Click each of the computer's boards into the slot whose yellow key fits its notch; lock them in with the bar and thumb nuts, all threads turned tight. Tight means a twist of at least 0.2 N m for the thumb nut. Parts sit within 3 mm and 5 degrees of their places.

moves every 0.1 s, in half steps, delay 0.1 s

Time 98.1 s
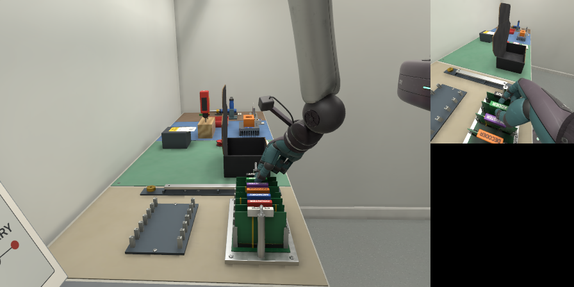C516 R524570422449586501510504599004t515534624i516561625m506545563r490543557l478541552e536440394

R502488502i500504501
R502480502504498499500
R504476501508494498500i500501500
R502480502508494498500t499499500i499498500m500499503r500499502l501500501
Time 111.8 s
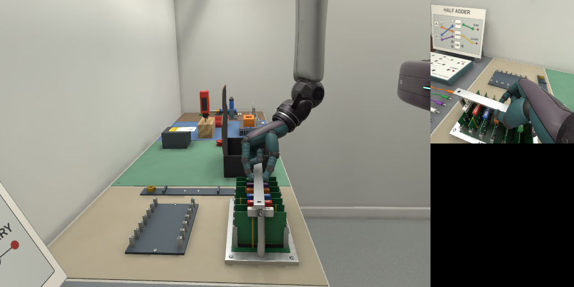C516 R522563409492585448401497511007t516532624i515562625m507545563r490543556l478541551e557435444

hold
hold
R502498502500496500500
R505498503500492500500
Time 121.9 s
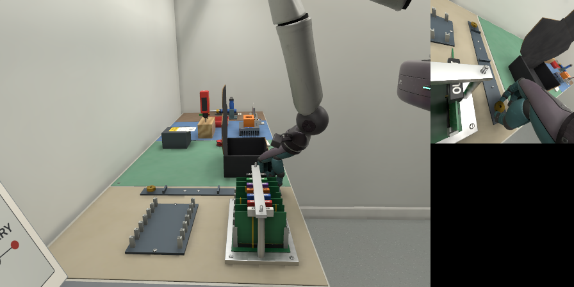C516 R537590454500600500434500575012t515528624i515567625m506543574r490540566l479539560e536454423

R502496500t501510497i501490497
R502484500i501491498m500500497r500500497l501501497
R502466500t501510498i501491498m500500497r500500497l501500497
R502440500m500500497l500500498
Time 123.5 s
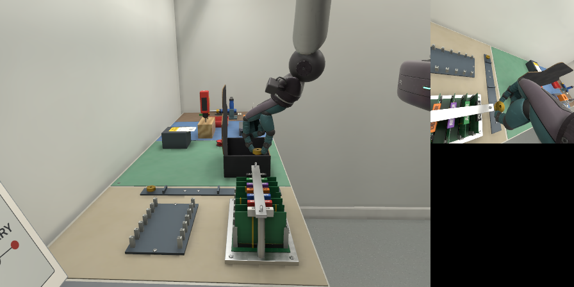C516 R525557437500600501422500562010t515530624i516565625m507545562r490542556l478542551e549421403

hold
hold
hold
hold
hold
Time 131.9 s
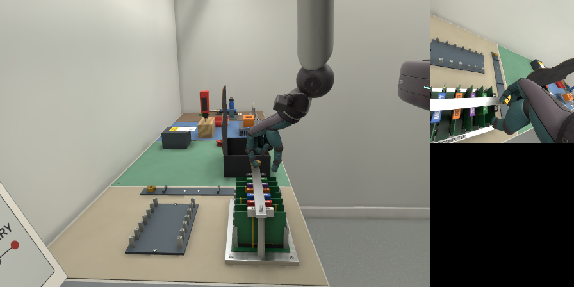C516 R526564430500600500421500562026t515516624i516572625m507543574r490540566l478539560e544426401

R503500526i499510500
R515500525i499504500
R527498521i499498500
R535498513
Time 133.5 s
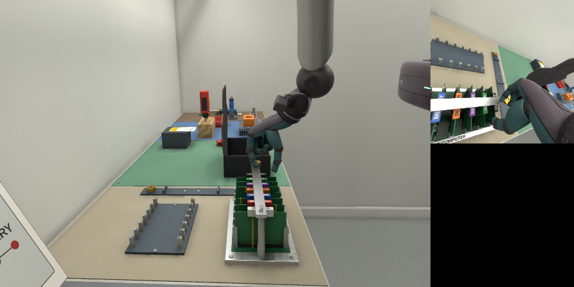C516 R526564430500600500421500562027t515516624i517573626m507543574r490540566l478539560e544426402

R501500526i499511500
R511500524i499505500
R506498521i499498500
R498498519
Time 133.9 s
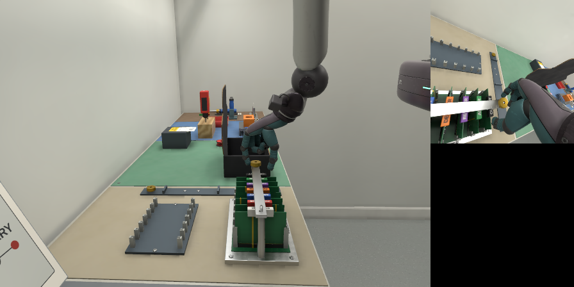C516 R526564434500600500421500562031t515516624i515581626m507543574r490540566l478539560e545426406

Ri500497500
hold
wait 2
R505498497
R513498493
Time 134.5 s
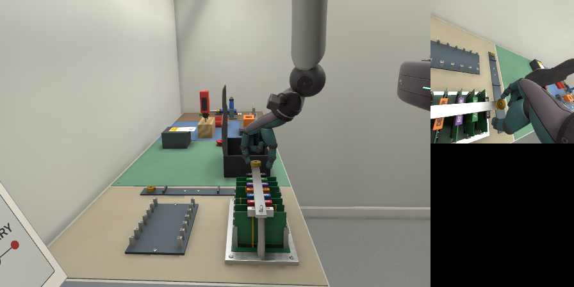C516 R526564436500600500421500562030t515516624i515578626m507543574r490540566l478539560e545426407

R525500495
R536500499
R545500499
R544500493i500495500
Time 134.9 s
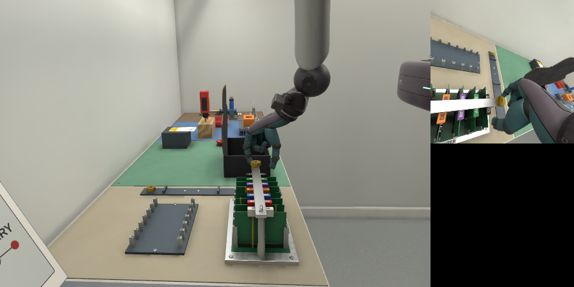C516 R529564435499600501421499562032t515516624i515583626m507543574r490540566l478539560e545426408

R534500487i500491499
R518502480i501489499
R503500473i501489499
R488500472
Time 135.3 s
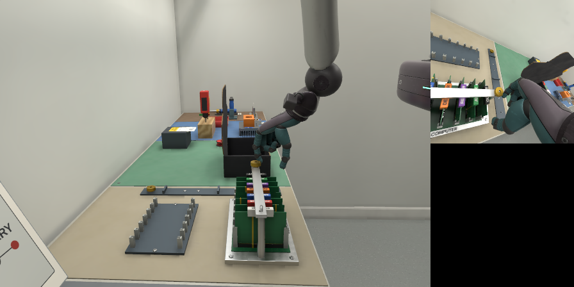C516 R534564433500600501422499562029t515516624i514576625m507543574r490540566l478539560e545427407

R474500475i502496500
R464500481
R458500494i501504501
R460502504i500508502
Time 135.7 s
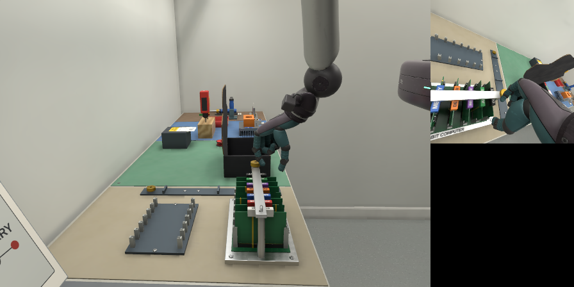C516 R529564429500600500422500562024t515516624i516567624m507543574r490540566l478539560e544426403

R471500516i500511502
R486500521i499512502
R503500526i499510501
R515500525i499503500
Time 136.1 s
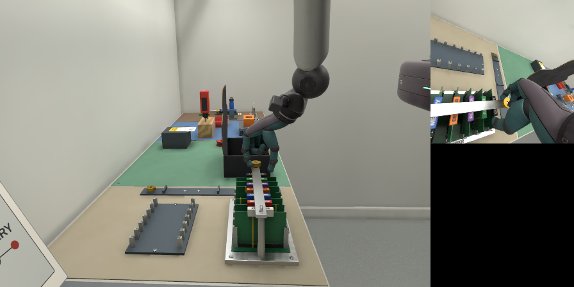C516 R525564432500600500421500562030t515516624i516579626m507543574r490540566l478539560e544426404

R527500521i499499499
R536498515i500497499e502502520
R542500504i500496499e500504512
R542500496i500493500e499504506
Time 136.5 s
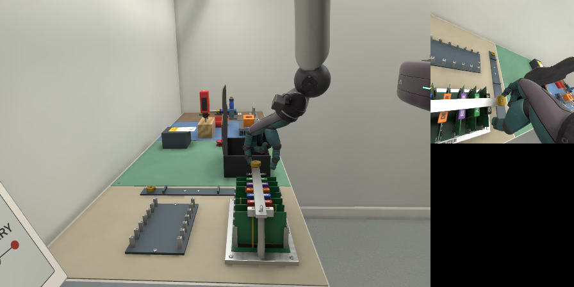C516 R529564435500600501421499562032t515516624i515583625m507543574r490540566l478539560e545427408

R534500485i500490500e497504496
R521500482i501489500e496502491
R517500482i501490499e496502493
R518500488i502492499e498502498
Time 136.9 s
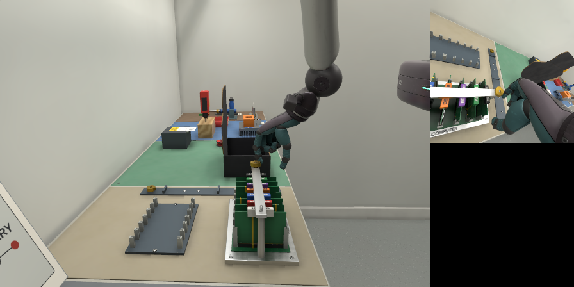C516 R534564433500600500422500562028t515516624i514575625m507543574r490540566l478539560e545427407

R517500494i501497500e498502502
Ri500503501e498500502
Ri500505501
hold
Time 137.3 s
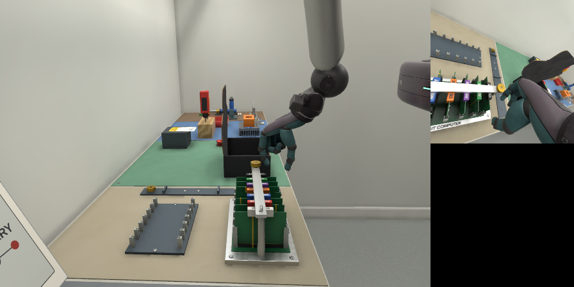C516 R536564432500600500421500562028t515516624i515574625m507543574r490540566l478539560e544428408

Ri500502500
hold
R498498500
R492498502
R488498500
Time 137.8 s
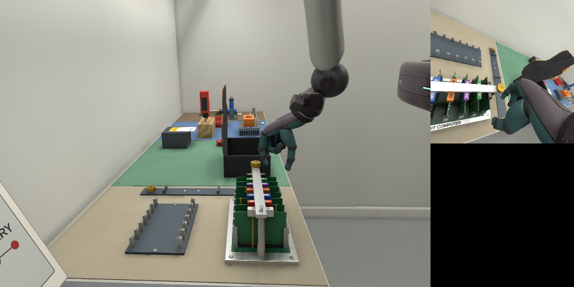C516 R536564432500600500421500562029t515516624i515577626m507543574r490540566l478539560e544427407

R487498498
R489500494
R488500492
R487500488i501503500
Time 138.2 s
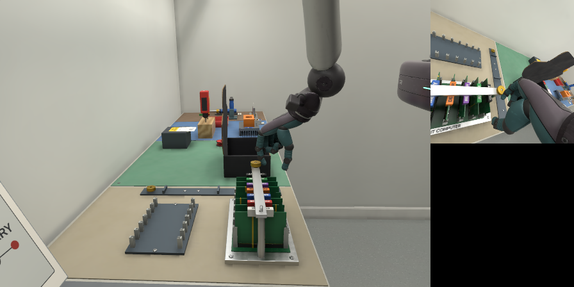C516 R534564432500600500422500562028t515516624i514575625m507543574r490540566l478539560e544427406

R485500487i501504500
R483500485i501505500
R481500487i502507501
R480500492i502509501
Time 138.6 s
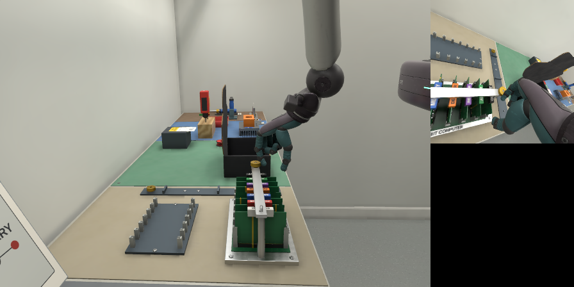C516 R533564431500600500422500563026t515516624i514571624m507543574r490540566l478539560e544427404

R479500496i502511501
R477500498i501513501
R478500500i501515502
R476500503i500517502
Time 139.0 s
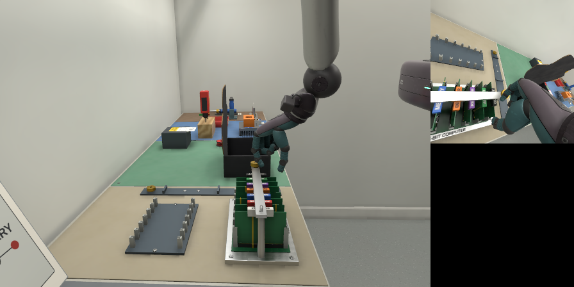C516 R531564429500600500422500562025t515516624i516569624m507543574r490540566l478539560e544427402

R477502507i500519501
R478502511i499520501
R486500513i499517500
R490498510i499501500
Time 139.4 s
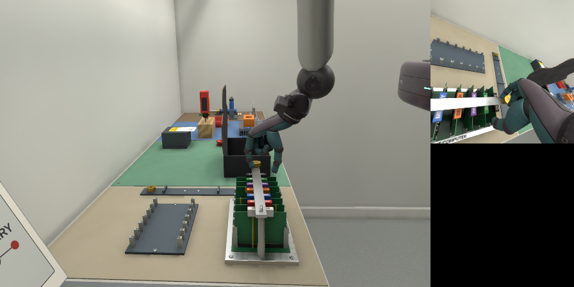C516 R527565430500600500421500562034t515516624i516587626m507543574r490540566l478539560e544427402

R494498509i499491500
R498498511i499489500
R502500512
R507500513
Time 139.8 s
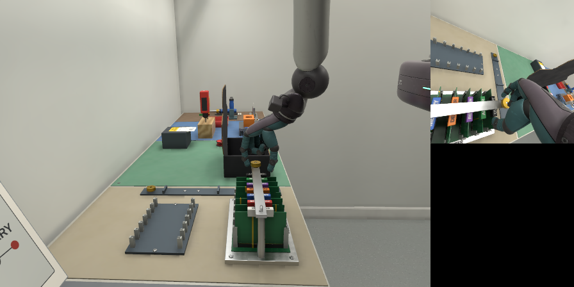C516 R526564432500600500421500562030t515516624i515579626m507543574r490540566l478539560e544427403

R509500513i500498500
R513498512i500498499
R513498512
R515498511
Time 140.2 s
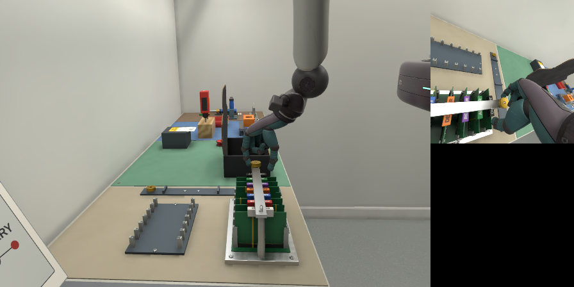C516 R526564434500600500421500562030t515516624i516580625m507543574r490540566l478539560e545427406

R516500511i499496500
R520500508i499495500
R522500506i499493500
R518500500i500492499
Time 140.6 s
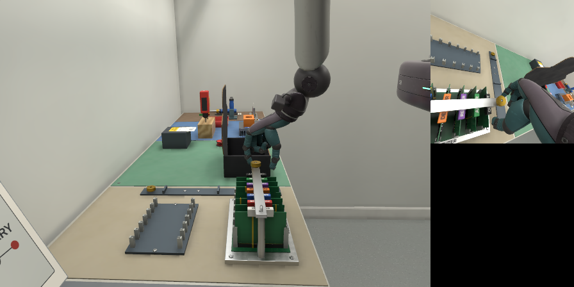C516 R528564435500600500421499562031t515516624i515582626m507543574r490540566l478539560e545427408

R520500498i500491499
R522500496i500490499
R524500495i501488499
R523500493i501486499
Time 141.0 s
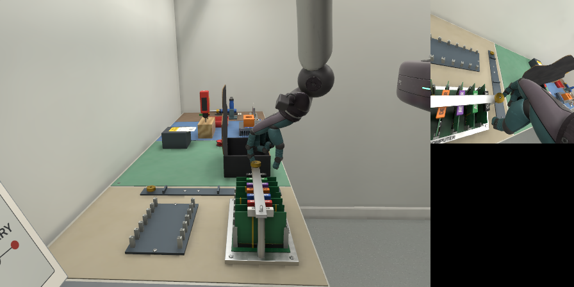C516 R531564435500600501422499562032t515516624i513582625m507543574r490540566l478539560e545427408

Ri502488499
R509500492i503488499
hold
Ri501499501
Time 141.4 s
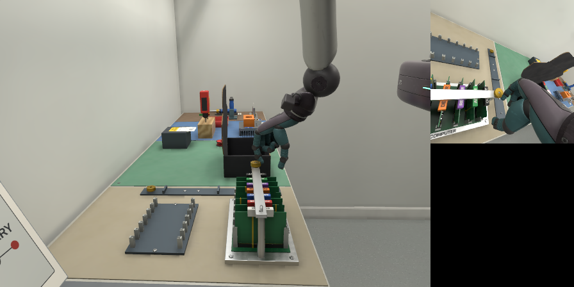C516 R533564435500600500422500562026t515516624i515571624m507543574r490540566l478539560e545427408

Ri501501501
Ri501502501
R507496495i501503500
R513490493498498500500i501504500
R515480493498486500500i500504500
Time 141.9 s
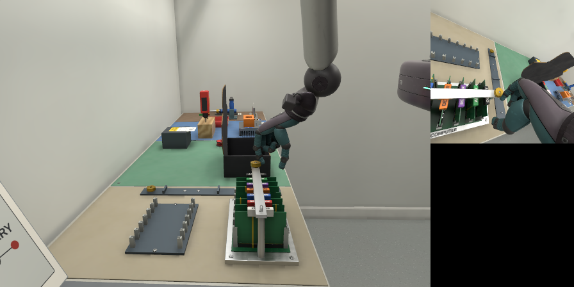C516 R534564435500600500422500562027t515516624i516574625m507543574r490540566l478539560e545426409

R509470496500474500500i500503500
R493472504500462500500
R473482509500458500500
R454494515500458500500
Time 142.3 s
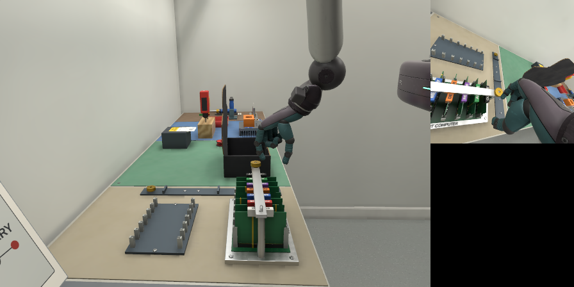C516 R534560434500600500413500549029t515516624i516577625m507543574r490540566l478539560e550422413

R446502517500458500500
R454510513500456500500
R471516510498456500500
R487520505498456500500e502522549
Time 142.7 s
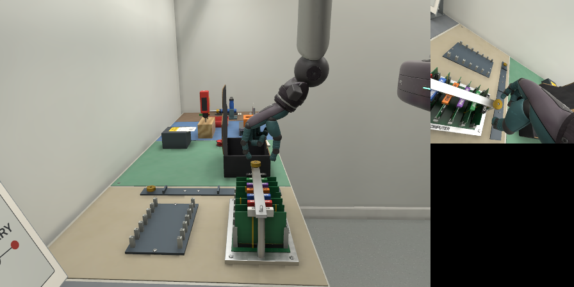C516 R525561436501600500402500522029t515516624i516577625m507543574r490540566l478539560e553423421

R496520503498458502500t500504500i500497500e501524545
R502518500500458502500t500506500i500496500e504520540
R502512500500458502500i500496500e510514541
R502506500500458500500t500501500i499500500e513508536
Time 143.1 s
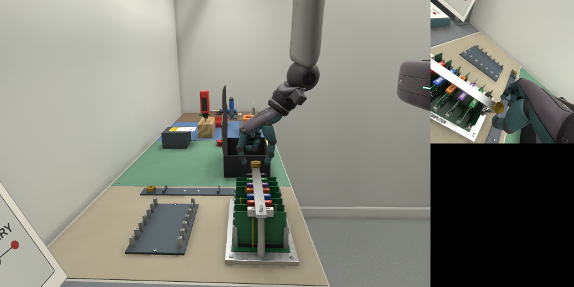C516 R524564437500600500400500500023t515520625i516574625m507543574r490540566l478539560e553426428

R502500500500458500500t500505499i500495499m500500499r500500499l501500499
R502500500500468500500t500501500i500499500m500501500l501500500
Rt500505499i500495499m500500499l500500499
Rt500499500i500501500m500500501l500500501
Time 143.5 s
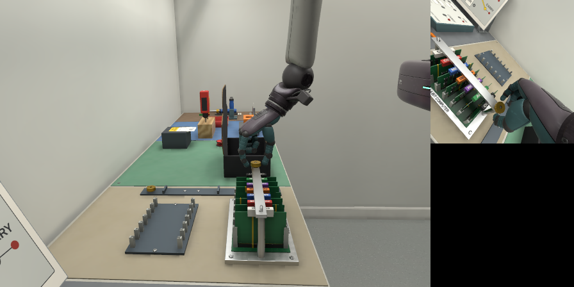C516 R524565437500600500403500478019t515523624i515572625m507544574r490540566l479539559e555427432

R502498500t500504500i500497500m500500499l500501500
Rt500498501i500501501m500500501r500500501l500500501
Rt500500501i500499501
Rt500503500i500498500m499500500r501500500
Ri500497500r500500499
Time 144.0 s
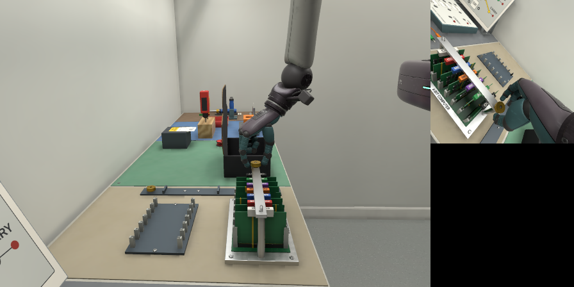C516 R524565437500600500403500477017t515525625i515570625m506543574r490540566l478539560e555427433

Rt500506500i500495500r499500500
Rt500505500r499500500
Rt500499500i500495500m500500501
Rt500504499i500497499
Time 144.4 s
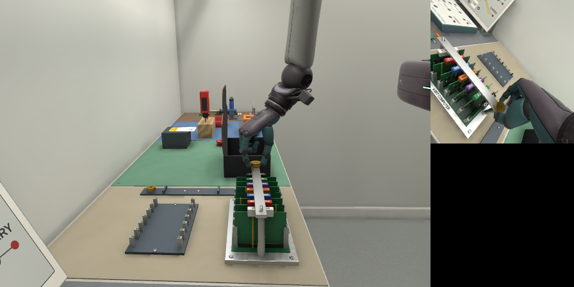C516 R524565437500600500403500477011t515528625i516565625m506543574r490540566l478539560e555427433

R500500500t501515496i502486496m500500499r500500498l501501498
Rt502527491i503477491m501500497r500500497
Rt503531488i504473489l501500497
Rm500500497r500500497l501500497
R500498502500512500500i504473489m500500497r500500497
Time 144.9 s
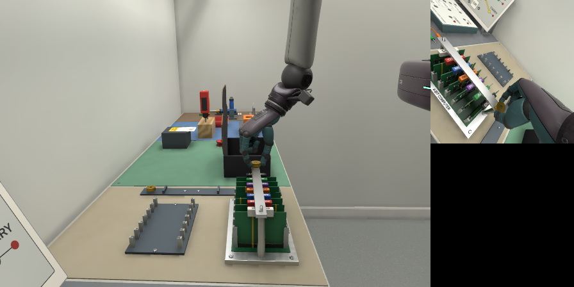C516 R524565437500600500403500477007t516531624i519563625m507543571r490540563l479539557e555427433

R500498500500524500500m500500497r500500497l501500498
R500498500500536500500m500500497r500501497l500500498
R501498504500542500500
R501498506500544502500t503530488i504476490m500500497r500501497l500501498
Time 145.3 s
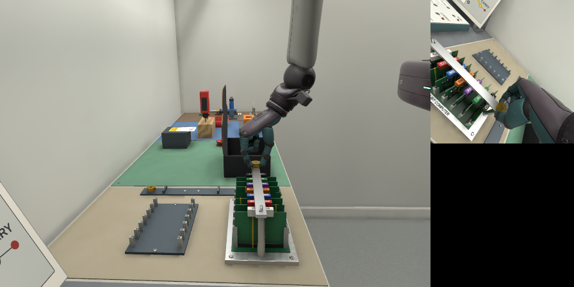C516 R524565436500600500400500493007t514531624i516562625m507543567r490541559l479540554e554426430

R502498508500544502500
R501498506502542502500t505530488m500500497r500501498l500501498
R501498506502542500500
R501498506502532500500t508529488i501476489m500501498r500501499l500501499
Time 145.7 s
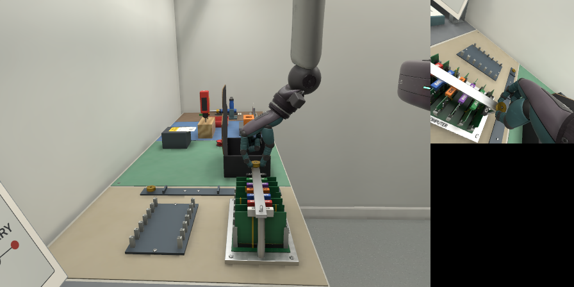C516 R524565436500600500402500521006t511531624i519561625m507543564r490542557l478541552e550426424

hold
hold
hold
hold
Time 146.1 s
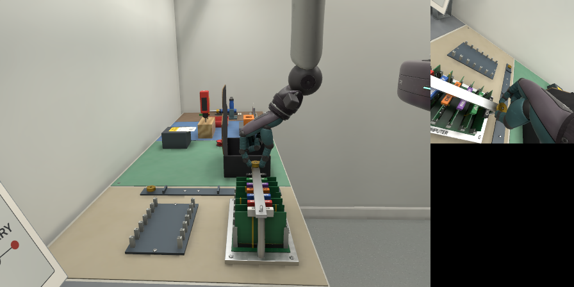C516 R523565435500600500403500525007t515531624i516561624m507544563r490542556l478542551e549426421

R502498502500500500500
hold
hold
hold
R502500502500500500500
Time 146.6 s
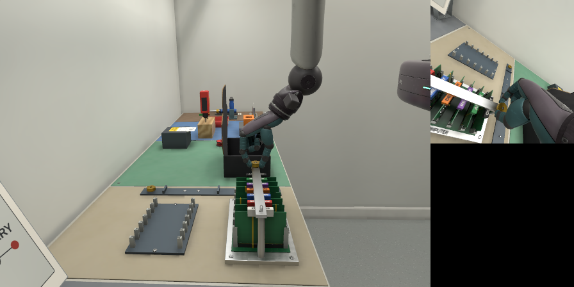C516 R524565435500600500403500524006t515532624i516561625m507544563r490542556l478542551e549426421

hold
hold
R502498502
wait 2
R502500500
hold
Rt506526489i503479491m500501500r500501499
R503498504t503512497i501490497
R504496509500504500500t500499500i501500500m500499500r500499500
R504496511t501497500i501502500m500499500r500499501
Rt500496500i500504500
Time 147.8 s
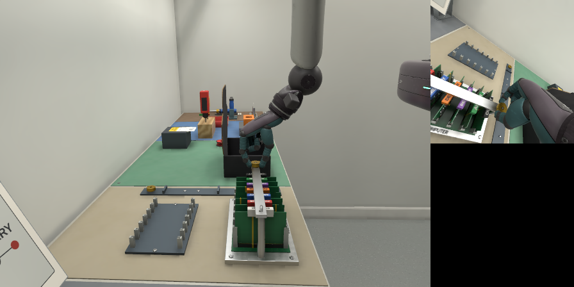C516 R524565436500600500403500525010t515529624i517563625m507544563r490542556l478542551e550426421

R504498507t500491500i499509500m500500504r500500503l500499501
Rt500491500i499510500m500499506r500499504l500499503
Rt500495500i499506500m500499507
Rt500499500i499501500m500500506r500499506l501499506
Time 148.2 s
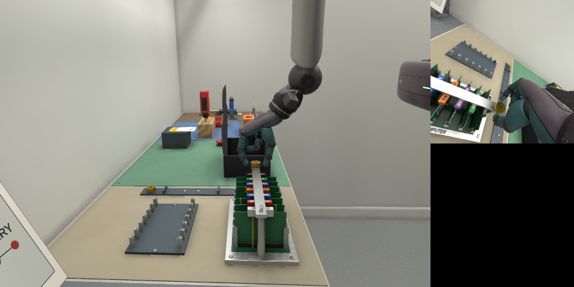C516 R524565437500600500403500526023t515520624i515574625m507543569r490541560l478540554e550426422

Rm500501505
Rt500504500m500501504r500500505l501499504
Rt500505500i500497500r500500502
Rt500501500i500500501
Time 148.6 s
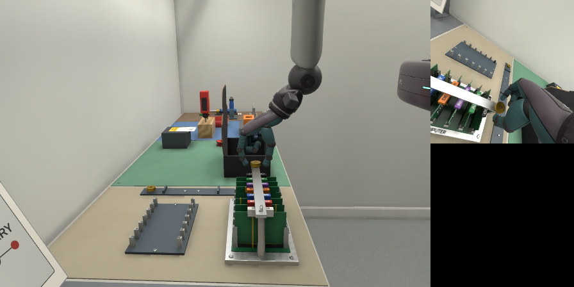C516 R524565437500600500403500526019t515524624i515572625m507544574r490540566l479539559e550426422

Rt500506499i501494499
Rt500501500i500499500
Rt500504500i500495500
hold
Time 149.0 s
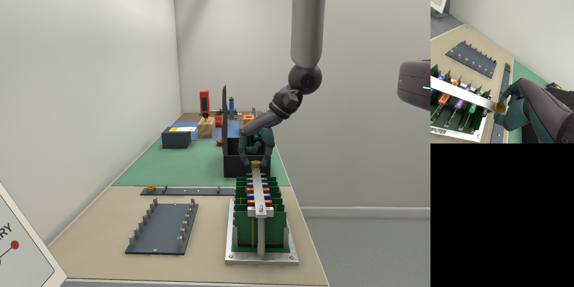C516 R524565437500600500403500526014t515527624i515568625m507544574r490540566l479539559e550426422

Rt500503500i500496500
Rt500504500i500495500
Rt500499500i500495500
Rt500502499i500497499
